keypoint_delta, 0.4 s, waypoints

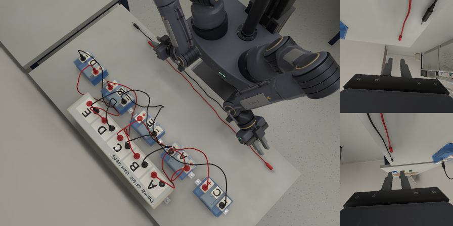R -56 1003 623, -55 57 61, -75 -1 -66, 21. L 351 1005 165, 55 56 -62, 73 4 68, 21. Base. Camera 1131, 0 96 29, 100 0 0

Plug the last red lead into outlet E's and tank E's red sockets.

R504594519494483509494485509 L524593490504484490502487492 B500500500
